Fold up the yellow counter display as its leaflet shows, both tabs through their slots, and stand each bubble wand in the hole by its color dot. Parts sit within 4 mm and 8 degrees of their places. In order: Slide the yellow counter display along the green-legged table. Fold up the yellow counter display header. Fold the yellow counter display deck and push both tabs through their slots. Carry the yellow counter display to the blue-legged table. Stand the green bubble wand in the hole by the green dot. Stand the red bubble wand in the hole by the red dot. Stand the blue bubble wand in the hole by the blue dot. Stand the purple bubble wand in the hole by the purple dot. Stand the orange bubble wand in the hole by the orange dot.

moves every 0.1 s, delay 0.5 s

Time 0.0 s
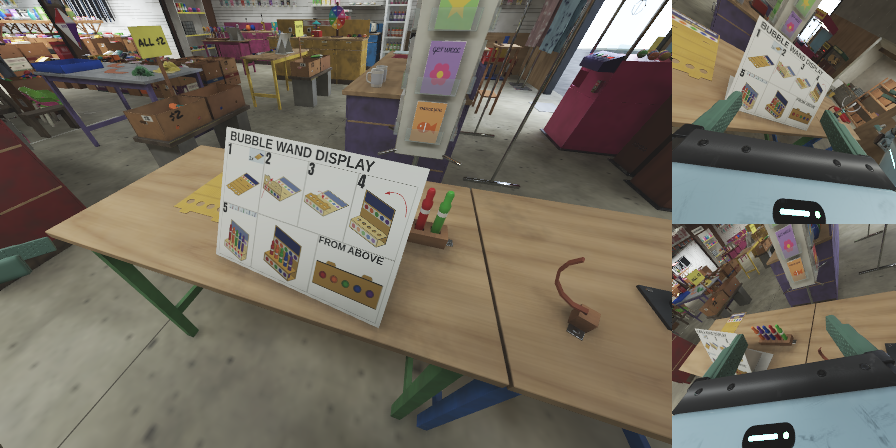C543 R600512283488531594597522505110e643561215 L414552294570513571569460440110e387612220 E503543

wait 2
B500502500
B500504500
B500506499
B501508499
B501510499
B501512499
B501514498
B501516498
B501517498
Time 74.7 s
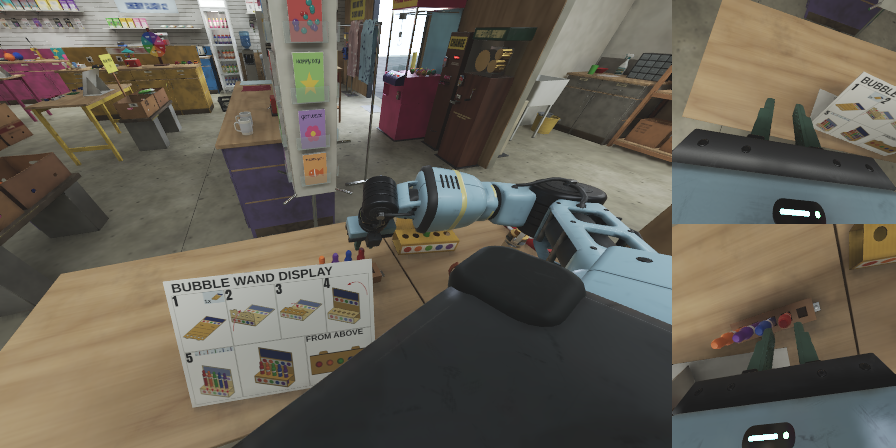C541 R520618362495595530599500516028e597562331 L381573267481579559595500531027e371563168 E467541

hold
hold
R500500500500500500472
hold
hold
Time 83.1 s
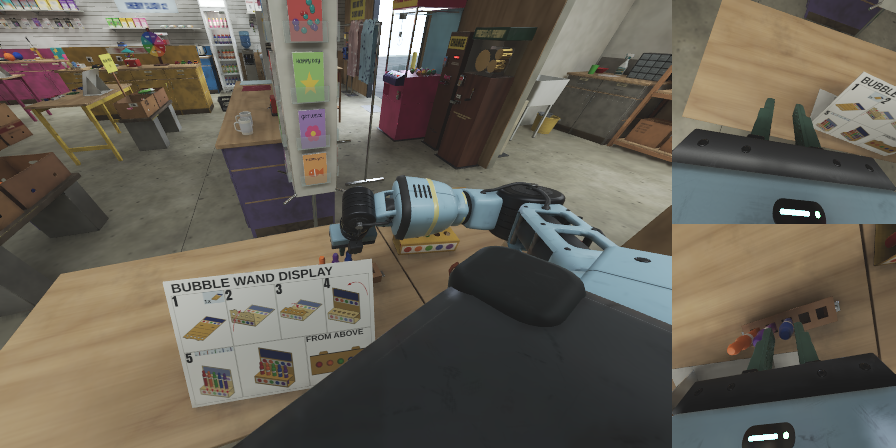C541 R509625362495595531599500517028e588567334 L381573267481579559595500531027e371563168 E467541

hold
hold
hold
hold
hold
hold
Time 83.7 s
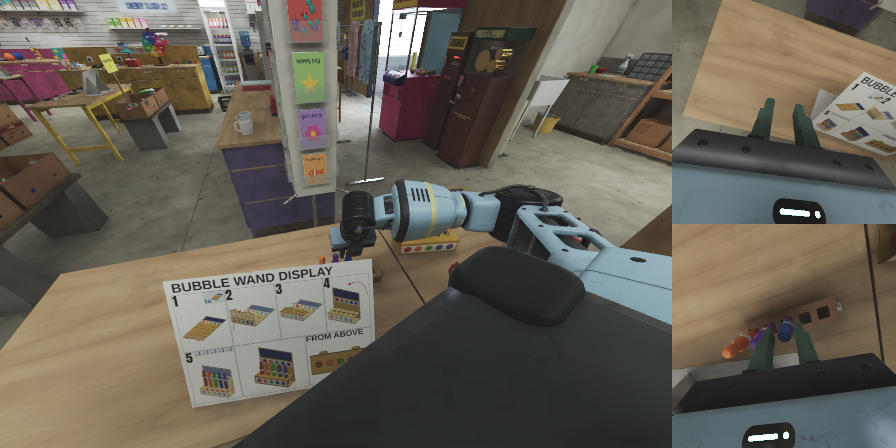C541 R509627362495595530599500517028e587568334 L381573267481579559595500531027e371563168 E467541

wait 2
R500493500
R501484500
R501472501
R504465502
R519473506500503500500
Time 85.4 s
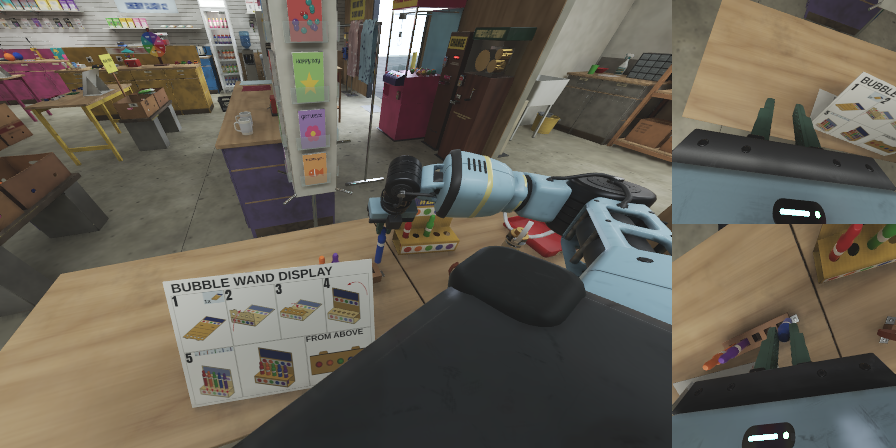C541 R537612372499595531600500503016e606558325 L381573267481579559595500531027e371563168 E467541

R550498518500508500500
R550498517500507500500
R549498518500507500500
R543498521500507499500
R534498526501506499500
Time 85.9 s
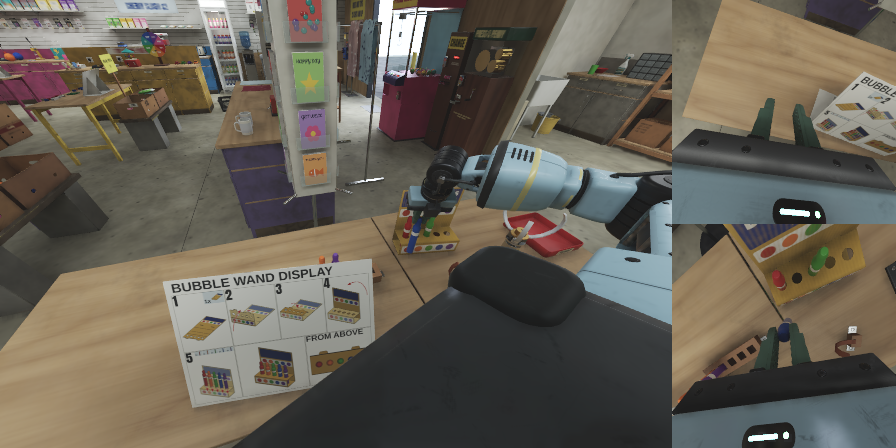C541 R565610382504595531599500488016e619551314 L381573267481579559595500531027e371563168 E467541

R520499534
R509500537
R502503527500500500500
R500505513
R500505504
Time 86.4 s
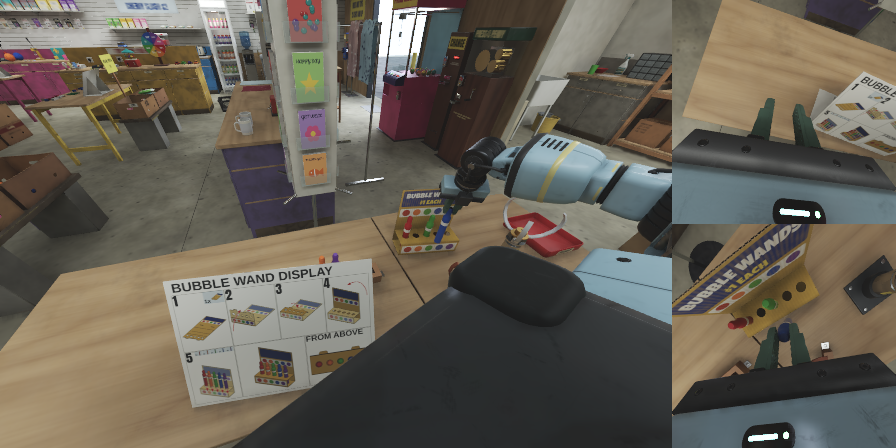C541 R591609392508595530597500475016e623548308 L381573267481579559595500531027e371563168 E467541

R499505500
R498504500
R499503500
hold
hold
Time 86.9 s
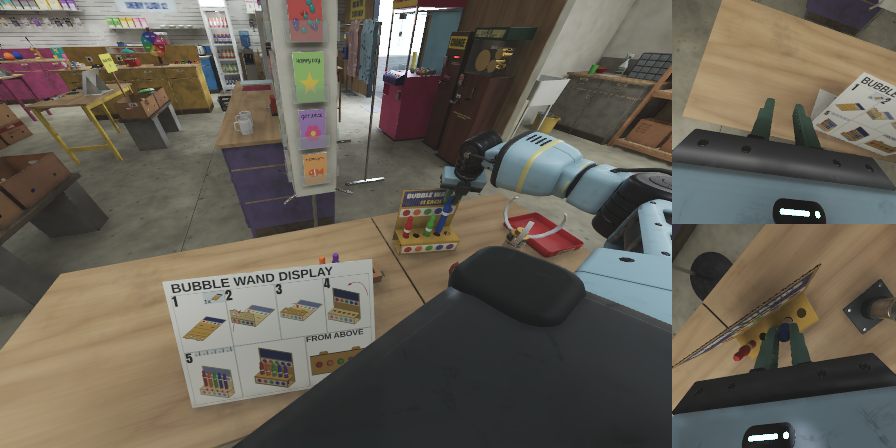C541 R596610405508595530596500473016e617553316 L381573267481579558595500531027e371563168 E467541

hold
R500502499
R500505499
R500510499
R500514499
R500520500
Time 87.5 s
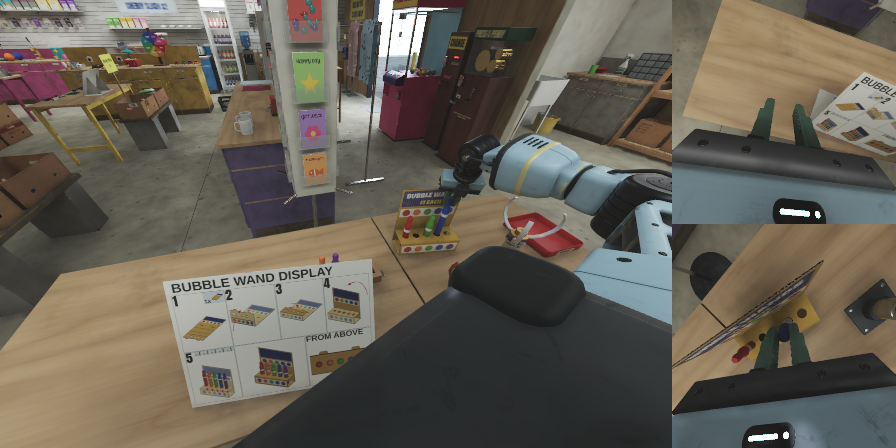C541 R596612405508595530596500473016e617553316 L381573267481579559595500531027e371563168 E467541

R500526500
R499525500
R500520500
R500512500
R500507499
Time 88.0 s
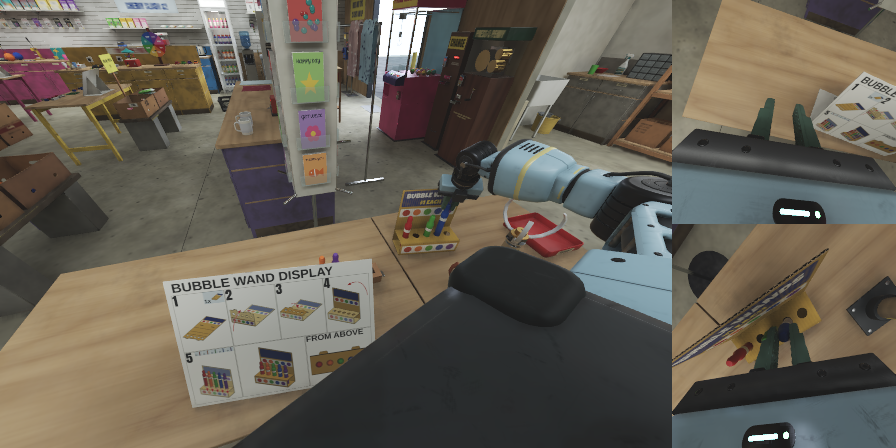C541 R596617405508595530596500473016e617554316 L381573267481579559595500531027e371563168 E467541

hold
hold
hold
R500500500500500500500
hold
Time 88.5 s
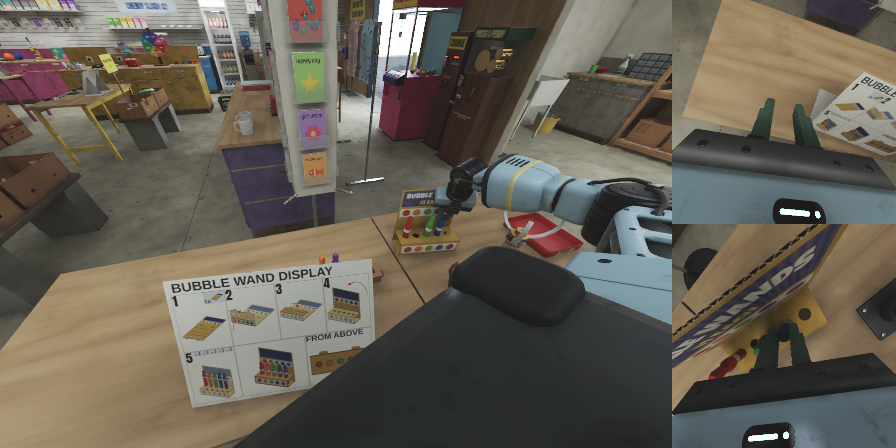C541 R596627405508595530596500473016e615557318 L381573267481579559595500531027e371563168 E467541

hold
hold
R500501501500500500512
hold
R500500500
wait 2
R500496499499500500500
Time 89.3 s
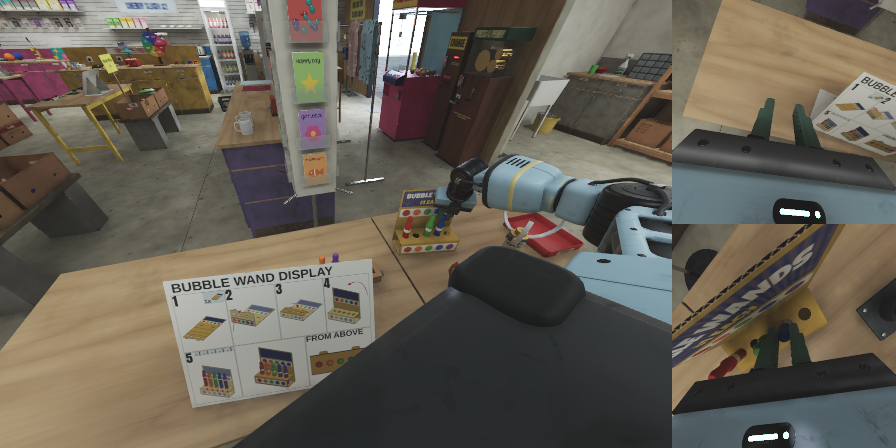C541 R596627405508595531596500473016e615557317 L381573267481579559595500531027e371563168 E467541

R500490497
R495482493500499500500
R488477487500498500500
R476482480500497500500
R464491474500495500500
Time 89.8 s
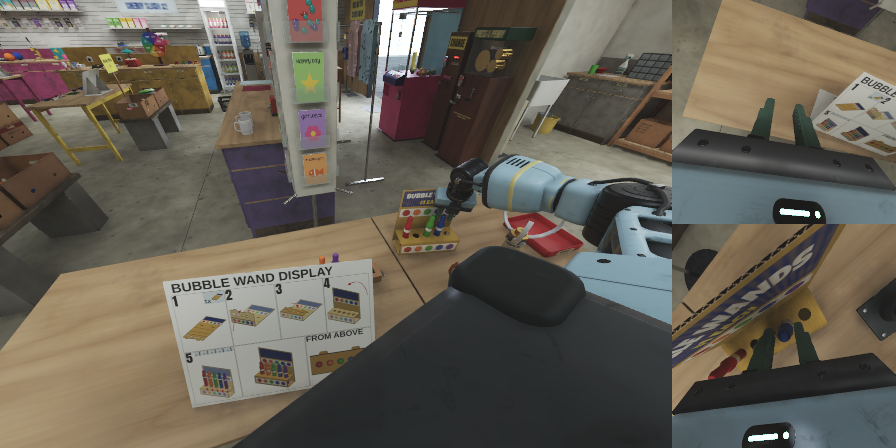C541 R596628405508595531596500473028e615557317 L381573267481579559595500531027e371563168 E467541

R458495471500494500500
R458495470500495500500
R458496471499495500500
R456497471499494500500
R455497472500494500500
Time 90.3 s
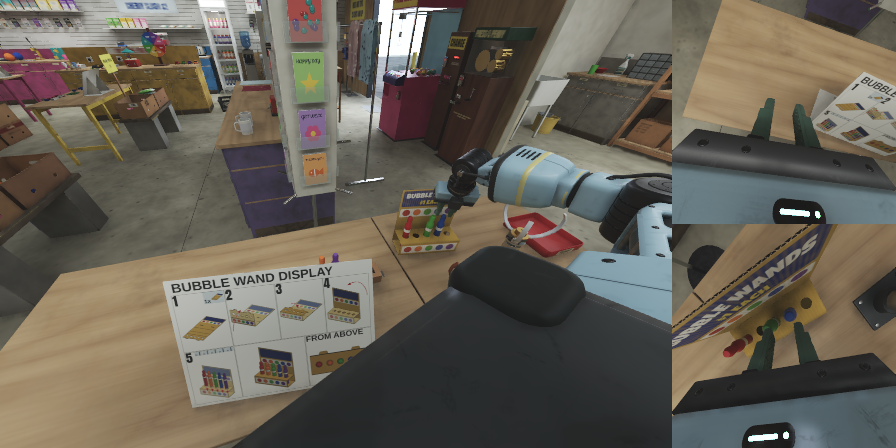C541 R590619399507595531597500476028e619553314 L381573267481579559595500531027e371563168 E467541

R456496474500494500500
R455497475500494500500
R454498477500494500500
R454499480499494500500e478512519
R454499481499494500500
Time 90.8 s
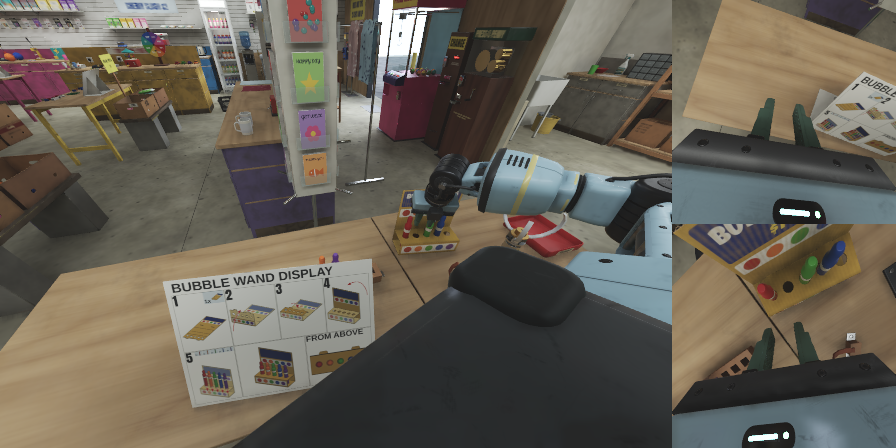C541 R566616383504595531599500487028e619553314 L381573267481579559595500531027e371563168 E467541

R454499483500494500500
R453500484500493500500
R452499485500493501500
R451500485500494501500
R453501486500494500500
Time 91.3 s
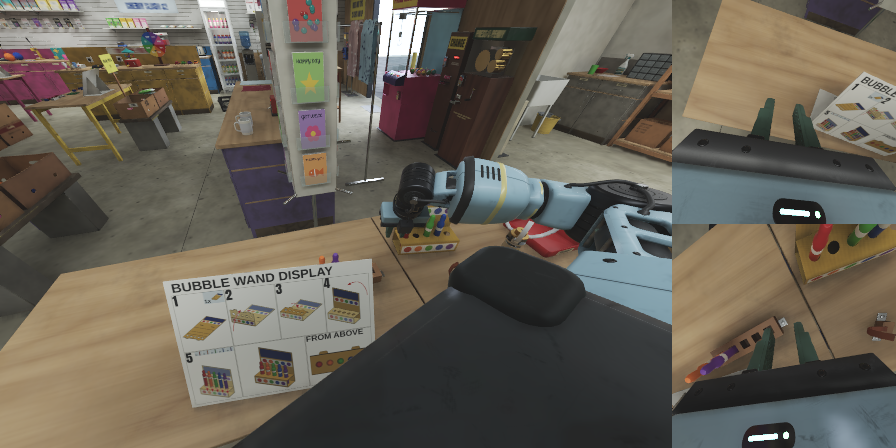C541 R543615371501595532600500497028e610559322 L381573267481579559595500531027e371563168 E467541

R455501487500494500500e460509514
R469503490500496500500
R486506495
R497507499
R500506500
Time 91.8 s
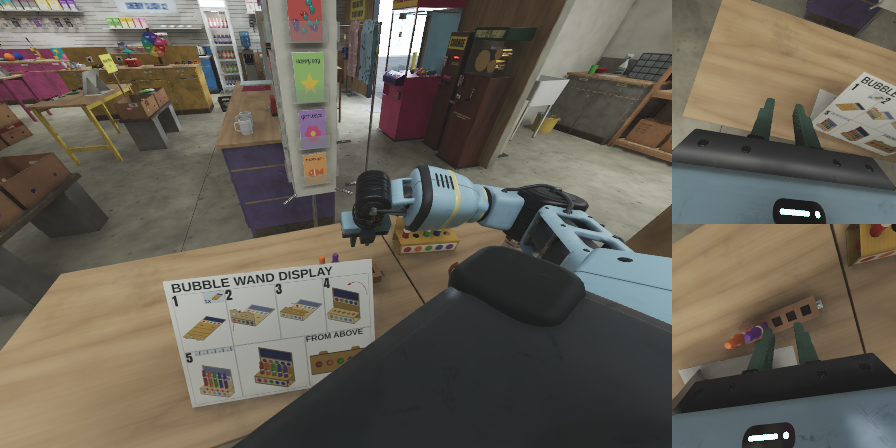C541 R514615361497595531599500510028e592568333 L381573267481579558595500531027e371563168 E467541

R500504500
R500502500
R500501500
hold
hold
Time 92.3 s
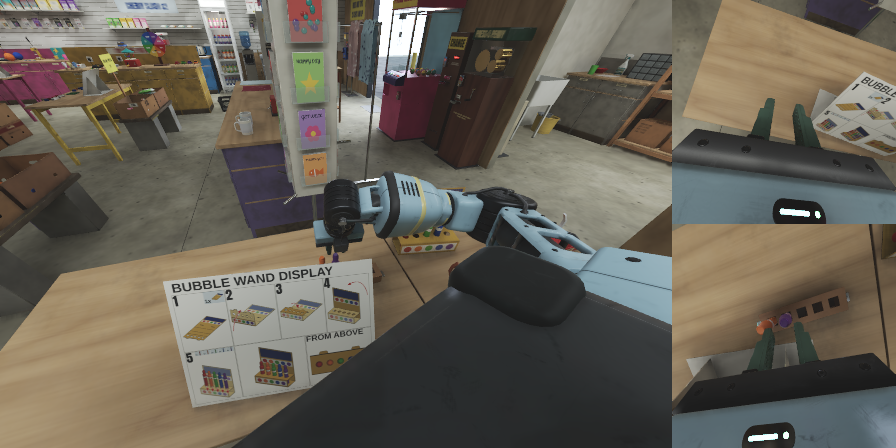C541 R500617357495595531599500516028e579571336 L381573267481579559595500531027e371563168 E467541

R499509506
R499518511
R499521508
R499518502
R500511500
hold
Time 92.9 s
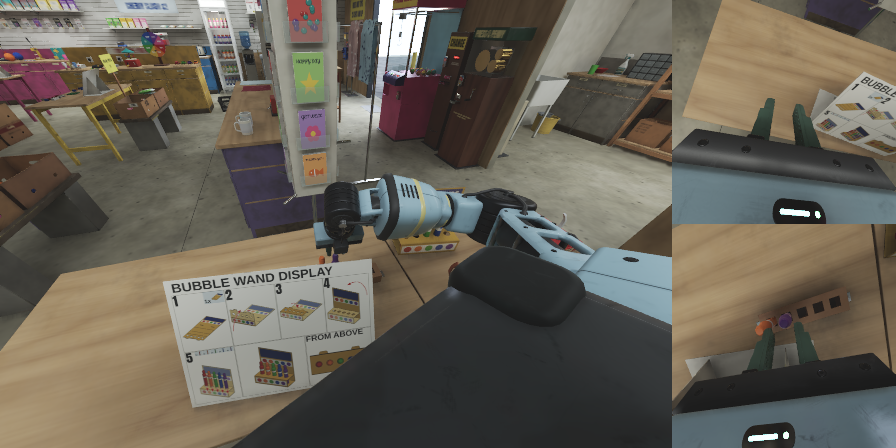C541 R500618357495595531599500516028e579572336 L381573267481579559595500531027e371563168 E467541

R500500500
R500500500500500500472
hold
hold
hold
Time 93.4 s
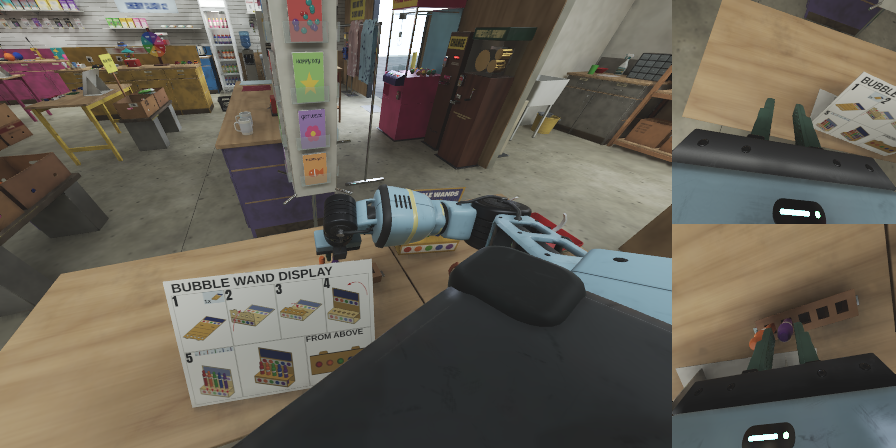C541 R500627360495595531599500516028e579575335 L381573267481579559595500531027e371563168 E467541

hold
hold
R500493500
R500484500
R500473500
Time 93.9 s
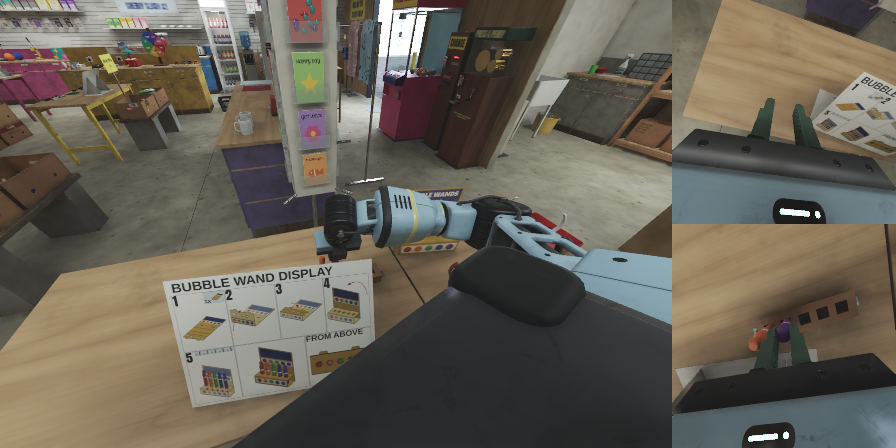C541 R500628360495595531599500516016e579575335 L381573267481579559595500531027e371563168 E467541

R504466501
R518472505500502500500
R533486510500504500500
R544494514500505500500
R549497515500506500500
R550498516500506500500
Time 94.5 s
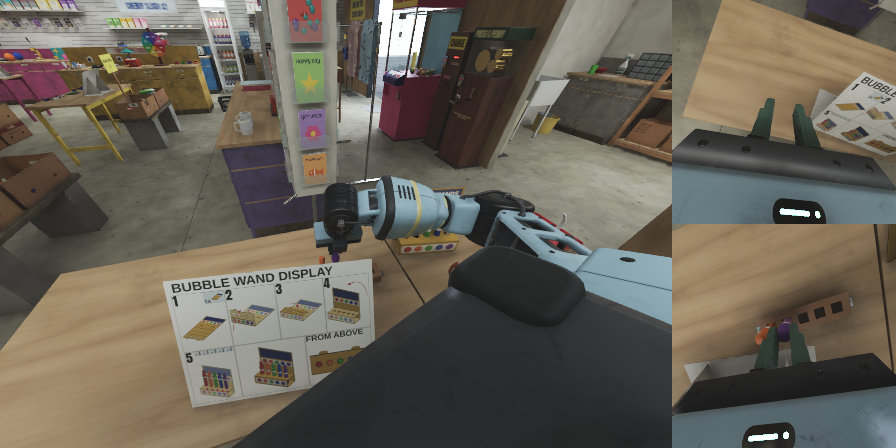C541 R500619360495595531599500516016e579573336 L381573267481579559595500531027e371563168 E467541

R550499516500506499500
R550498516500506499500
R549498515500506500500
R550498516500506500500
R550498516500506500500
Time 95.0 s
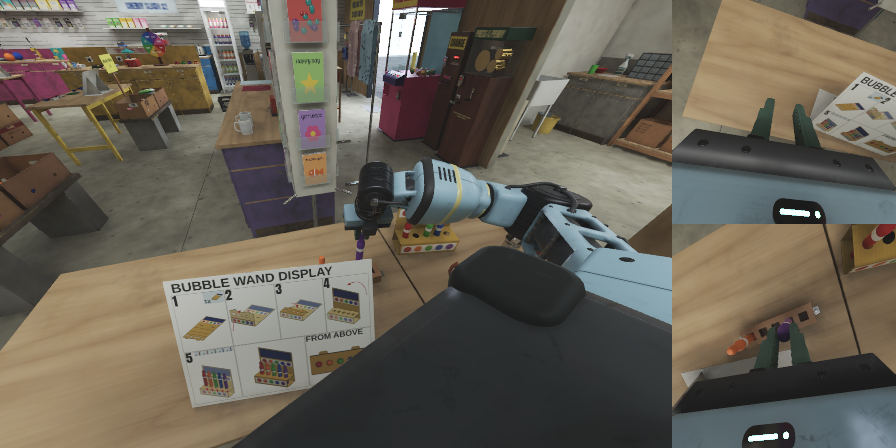C541 R521612366497595531600500508016e594566331 L381573267481579559595500531027e371563168 E467541

R549499515500506500500
R550498516500506500500
R550498516500506500500
R550498516500506500500
R550498516500506500500
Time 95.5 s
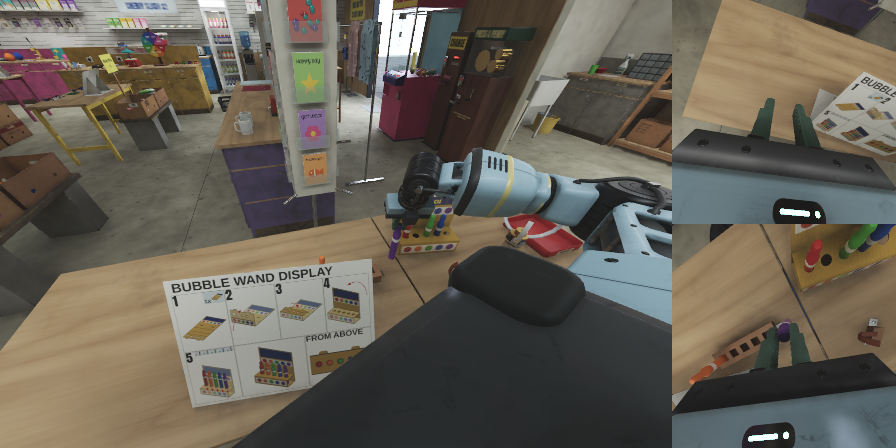C541 R549611375501595532600500496016e613557320 L381573267481579559595500531027e371563168 E467541

R550498516500507500500
R549498515500507499500e507495490
R548499516500506499500e504499494
R540498521500504500500
R531498527500504500500
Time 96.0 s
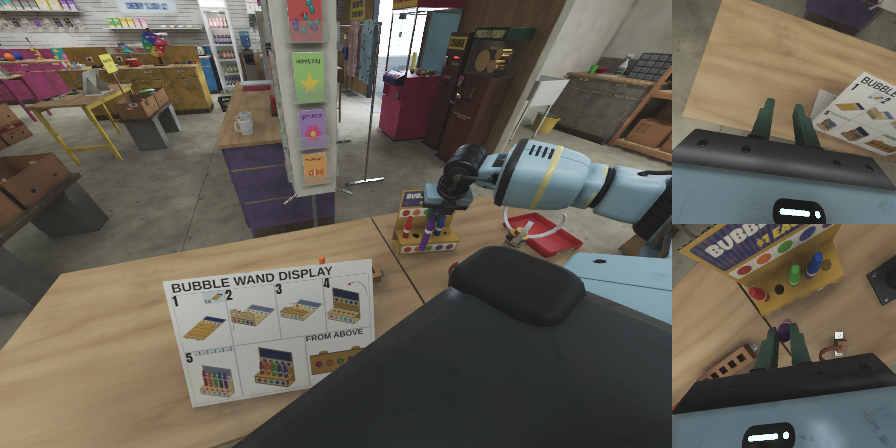C541 R577610384505595531599500485016e623548309 L381573267481579559595500531027e371563168 E467541

R518499533
R507501536
R501503525
R499506511
R500505503
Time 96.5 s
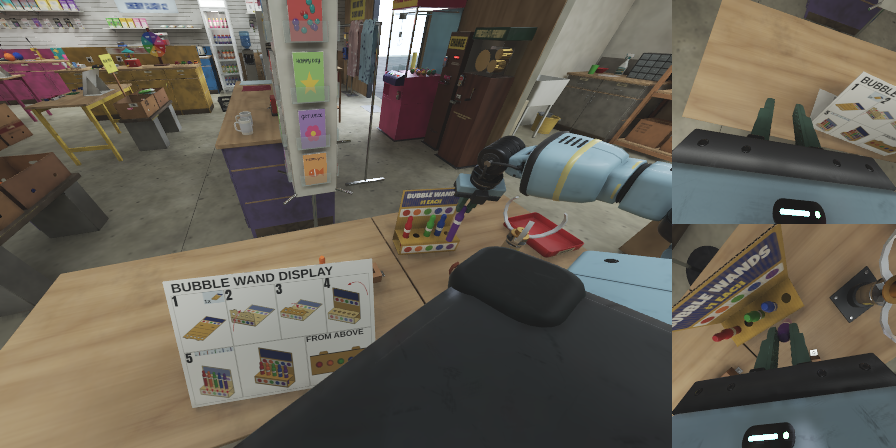C541 R602608394508595530597500474016e625545305 L381573267481579559595500531027e371563168 E467541

R500505500
R499504500
R499503500
hold
R500500500
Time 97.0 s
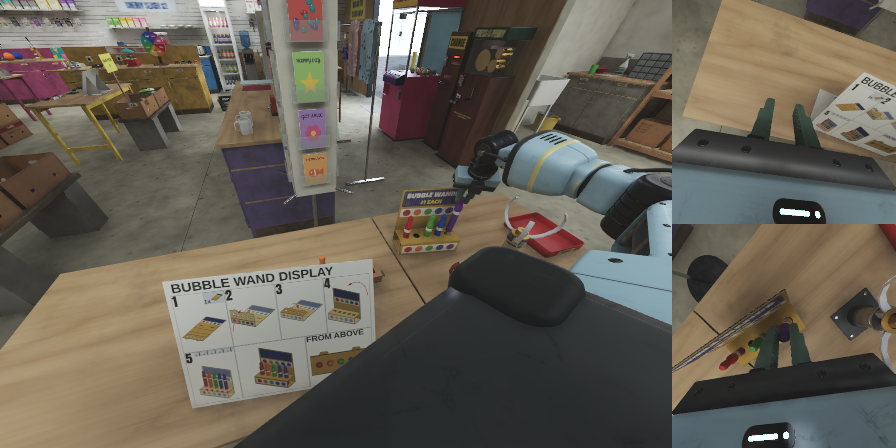C541 R606610406509595530596500473016e618552314 L381573267481579559595500531027e371563168 E467541

hold
hold
R500502500
R500505499
R500509499
R500514499
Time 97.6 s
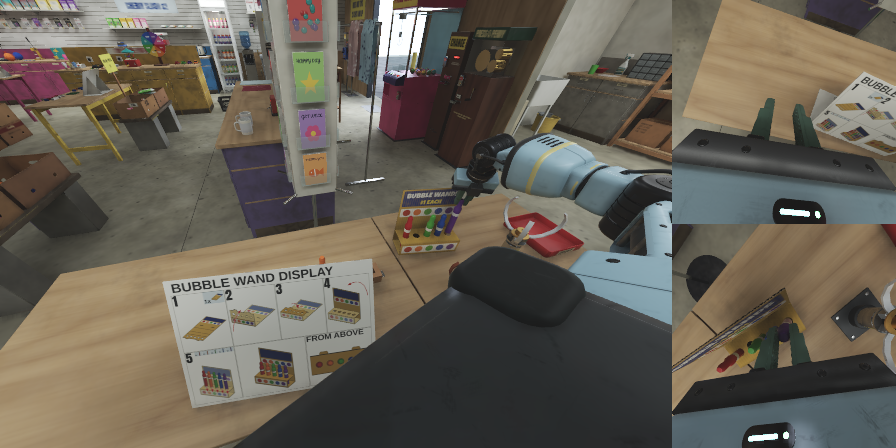C541 R606612406509595530596500473016e618553315 L381573267481579559595500531027e371563168 E467541

R500521500
R500526500
R500525500
R500520500
R500512499
R500506499
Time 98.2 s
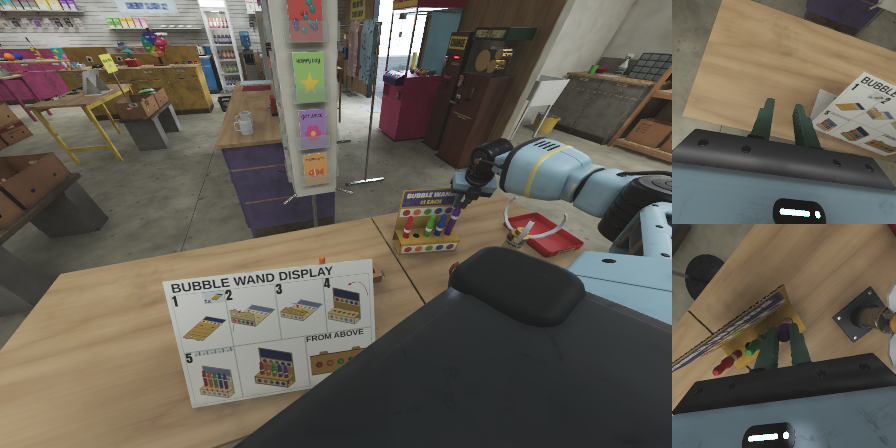C541 R606616406509595530596500473016e618553315 L381573267481579559595500531027e371563168 E467541

R500502500
hold
hold
R500500500
hold
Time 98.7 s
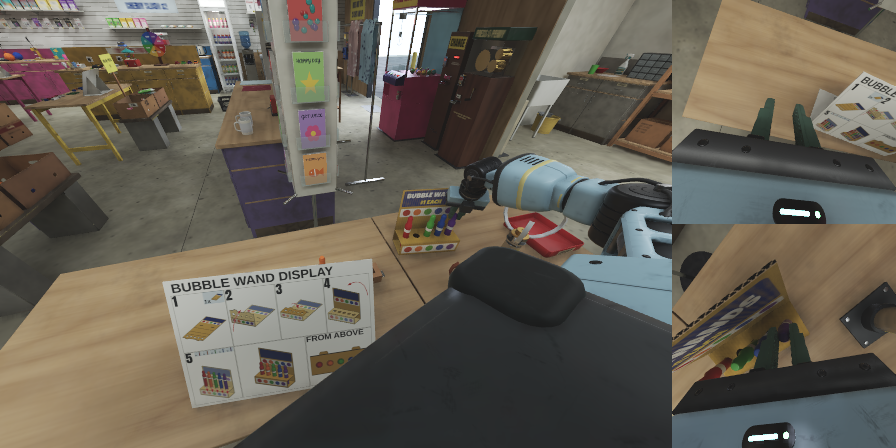C541 R606627406509595530596500473016e616556316 L381573267481579559595500531027e371563168 E467541

hold
hold
R500501500500500500512
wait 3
R500499500
R500494499
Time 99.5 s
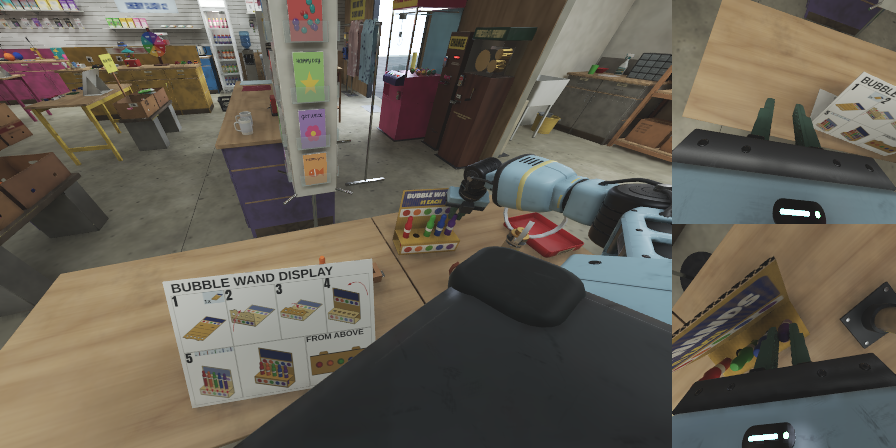C541 R606627406509595530596500473016e617556316 L381573267481579559595500531027e371563168 E467541

R500488497
R493482492500499500500
R484479486500498500500
R472483479500497500500
R460490474500496500500
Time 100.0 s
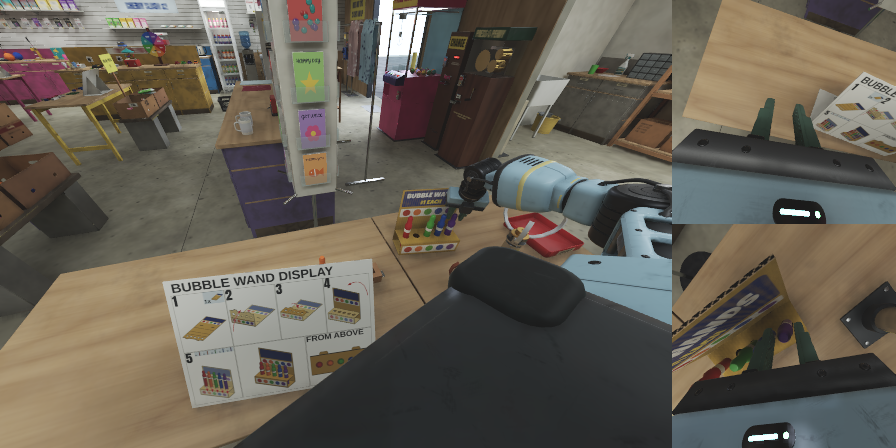C541 R606627406509595530596500473028e617556316 L381573267481579559595500531027e371563168 E467541

R454496472500495500500
R454497472500495500500
R454497471499494500500
R453496472499494501500
R452496473500495501500
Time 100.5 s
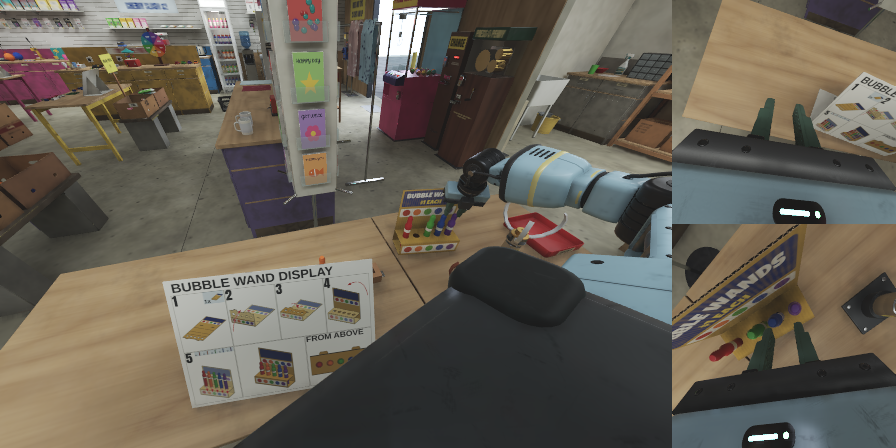C541 R596618398508595531597500477028e620551312 L381573267481579559595500531027e371563168 E467541

R452496473500495500500
R451497475500495500500
R451498477500495500500
R451498478499495500500
R452498479499494500500e476515521
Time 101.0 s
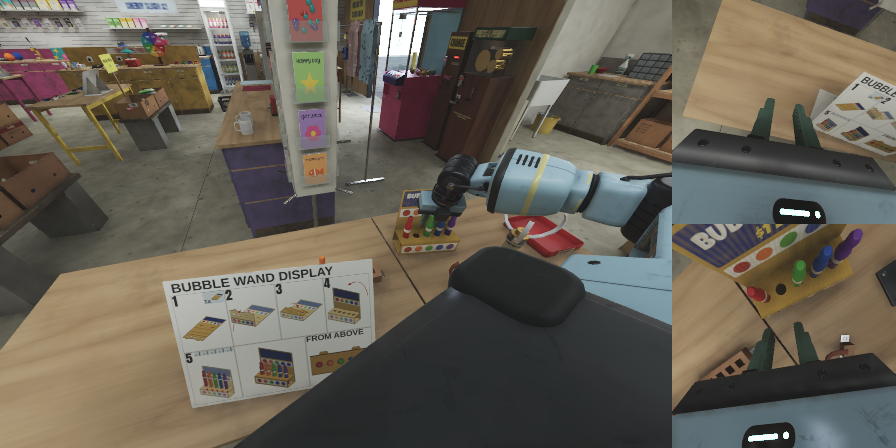C541 R570616383504595532599500487028e621550311 L381573267481579559595500531027e371563168 E467541

R451499481500494500500
R451499483500495500500
R450500483500495500500
R450500484500494500500
R449501484500494500500
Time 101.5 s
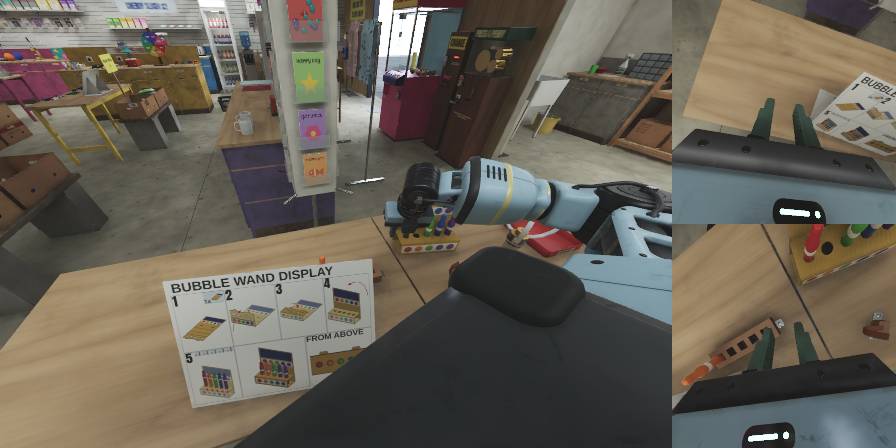C541 R543615369501595531600500496028e613558319 L381573267481579559595500531027e371563168 E467541

R448501485500494501500
R448500485500494501500
R449500486500495500500e452508511
R464503490500496500500
R482505495
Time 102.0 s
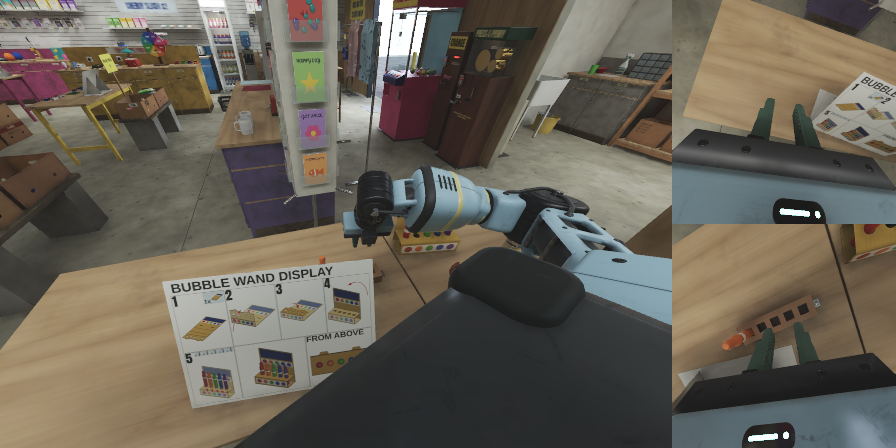C541 R518614361499595532600499506028e594568331 L381573267481579558595500531027e371563168 E467541

R495507497
R499506499
R500505500
hold
R500501500
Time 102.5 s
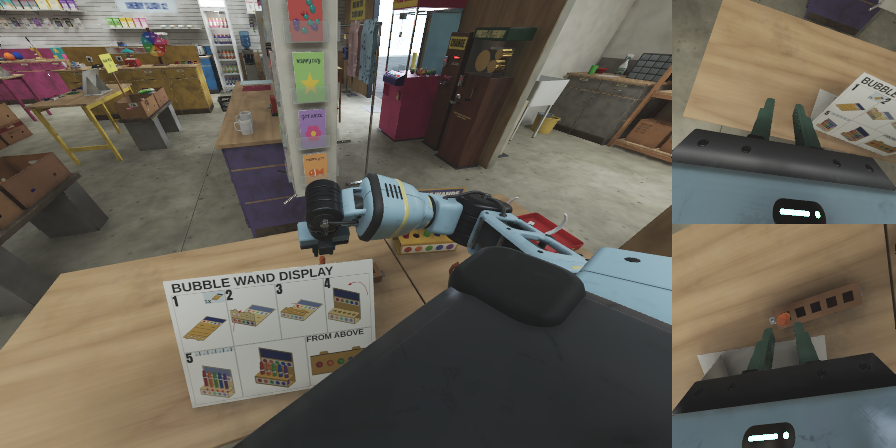C541 R491616353495595531599500516028e571574338 L381573267481579559595500531027e371563168 E467541

hold
hold
R500509508
R500518515
R500521511
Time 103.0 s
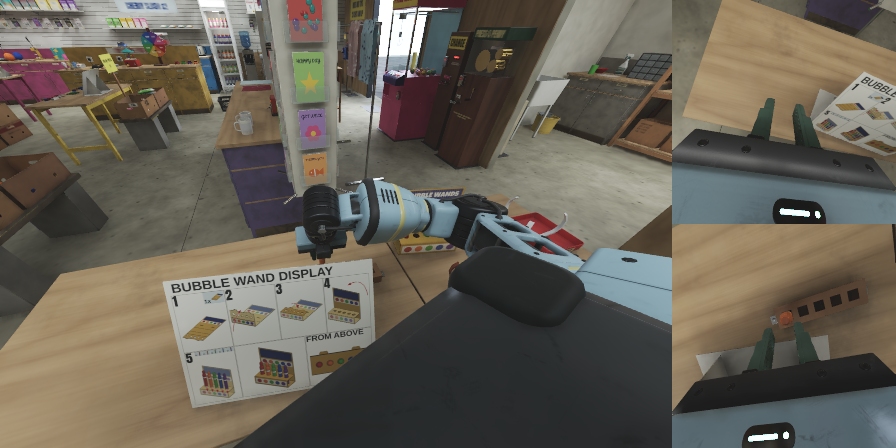C541 R490618353495595531599500516028e569576337 L381573267481579559595500531027e371563168 E467541

R500518503
R500511499
R500503500
hold
R500500500500500500472
hold
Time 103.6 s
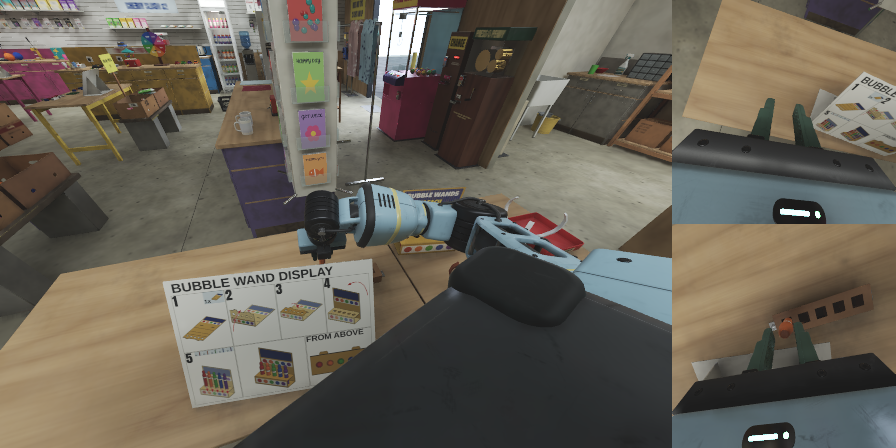C541 R490624357495595531599500516028e569578336 L381573267481579559595500531027e371563168 E467541

hold
hold
hold
hold
R500493500
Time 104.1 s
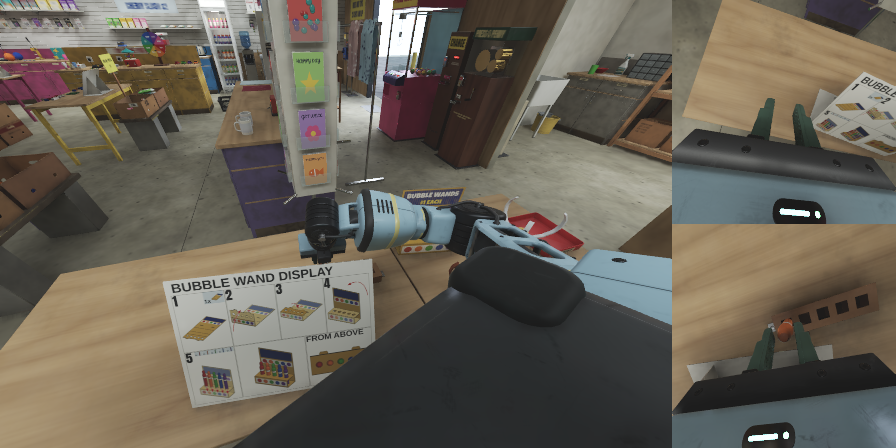C541 R490627357495595531599500516028e570579336 L381573267481579559595500531027e371563168 E467541

R500484500
R501472501
R505465502
R519472507500502500500
R535486513500504500500
R545494518500505500500
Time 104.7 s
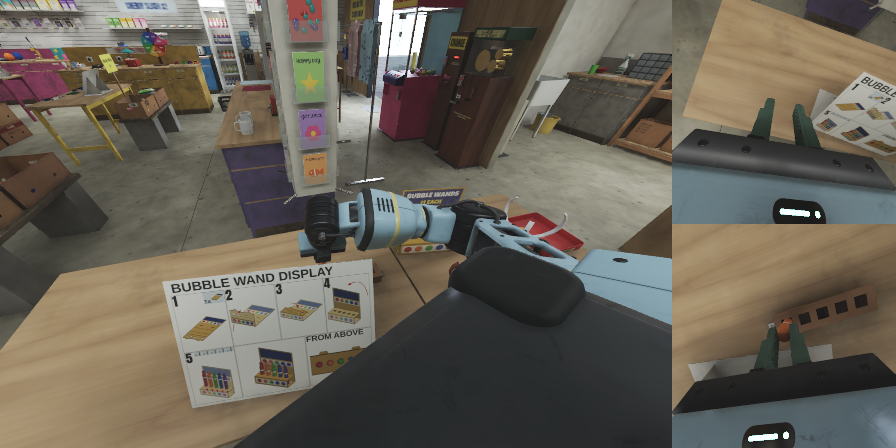C541 R490625357495595531599500516016e570579336 L381573267481579559595500531027e371563168 E467541

R549497520500505500500
R550498520500505499500e542484487
R550498520500505499500
R550497520500505500500
R550498519500505500500
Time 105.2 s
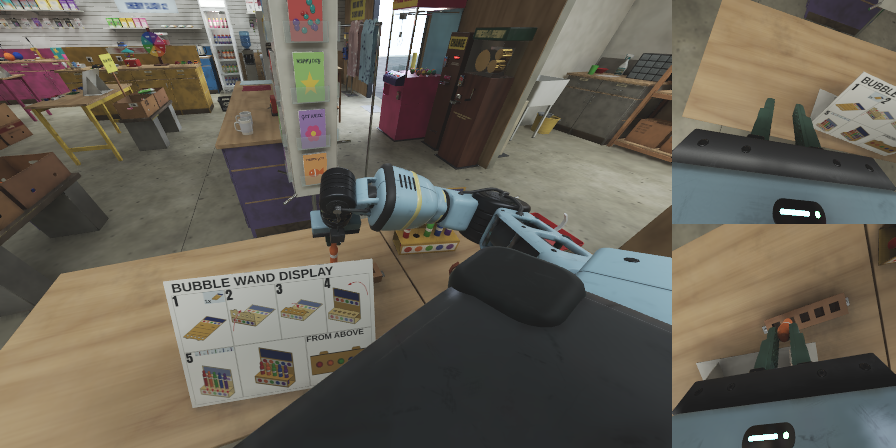C541 R501612361496595532599500513016e577572337 L381573267481579559595500531027e371563168 E467541

R550498519500505500500
R550498520500506500500
R549498520500506500500
R549498520500505500500
R550497520500505500500
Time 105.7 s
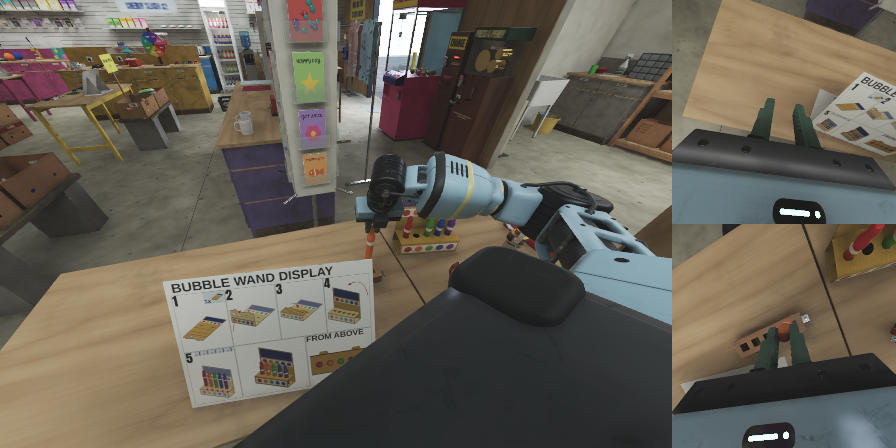C541 R529611372499595532600500503016e599564329 L381573267481579559595500531027e371563168 E467541

R548497520500505500500
R543498523500505499500
R534498528500504499500
R520499534500502500500
R509500538
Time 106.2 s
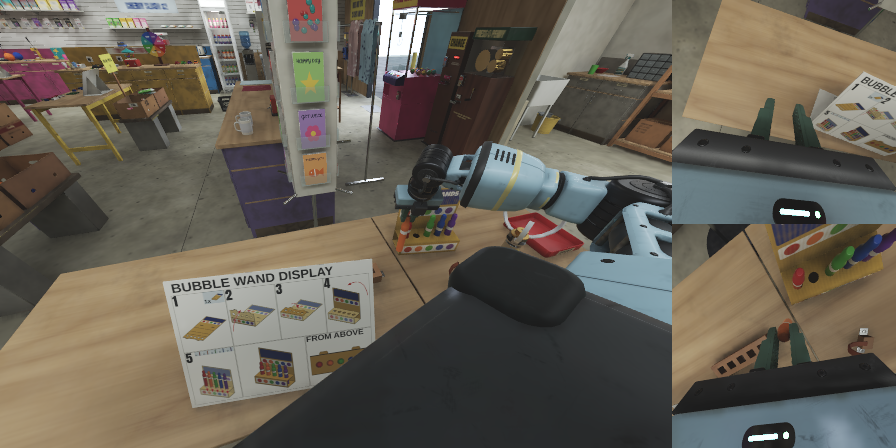C541 R557609383502595532600500493016e614556318 L381573267481579559595500531027e371563168 E467541

R503503527
R500505512
R500505504
R500506501
R499505500
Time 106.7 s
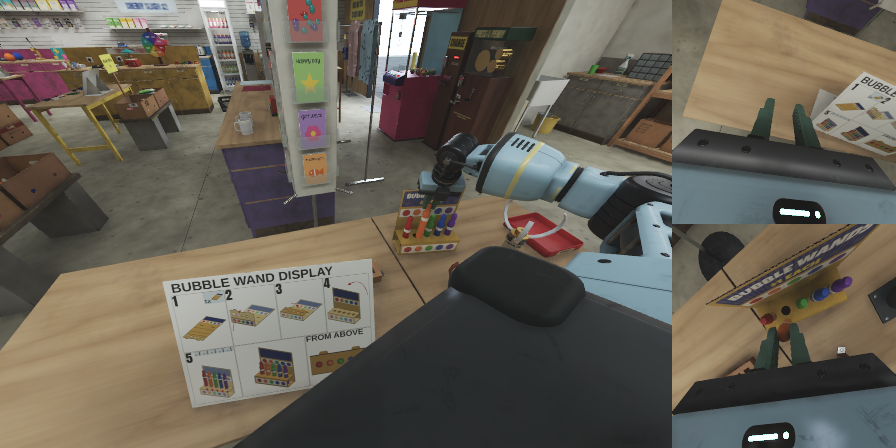C541 R575609398504595531599500486016e616554317 L381573267481579559595500531027e371563168 E467541

R499503500
hold
hold
hold
R500502498
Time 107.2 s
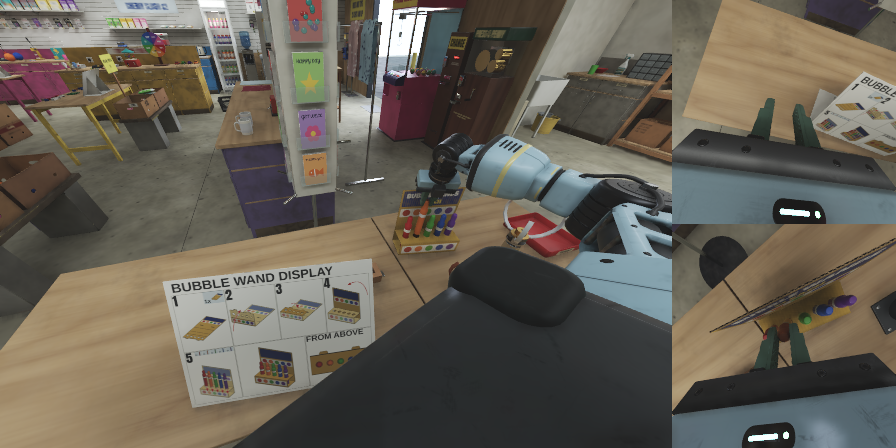C541 R576611404505595531599500486016e612558320 L381573267481579559595500531027e371563168 E467541

R500505498
R500509498
R500514499
R500521500
R500526500
R500524500e498502501
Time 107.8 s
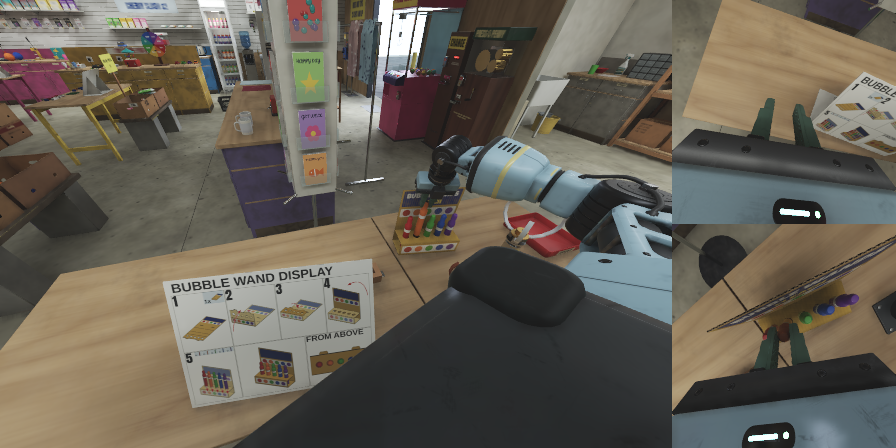C541 R576612403505595531599500486016e612558320 L381573267481579559595500531027e371563168 E467541

R500520500
R500512500
R500508499
hold
hold
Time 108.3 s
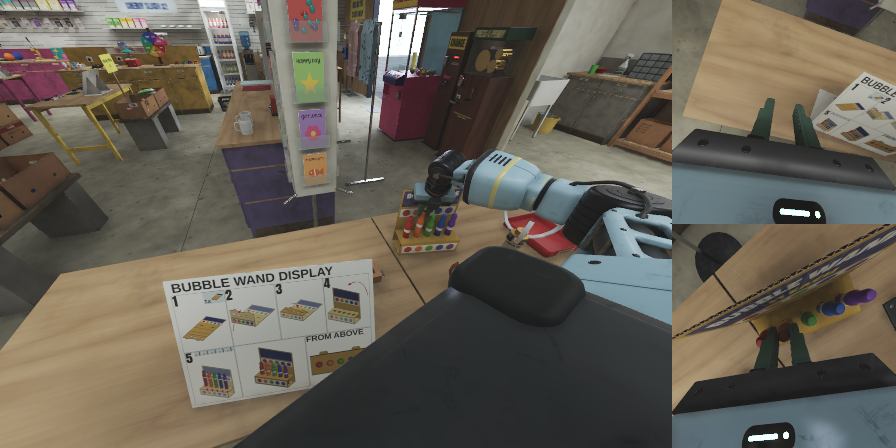C541 R576623403505595531599500486016e612560320 L381573267481579559595500531027e371563168 E467541

hold
R500500501
hold
hold
R500500500
R500501500500500500512
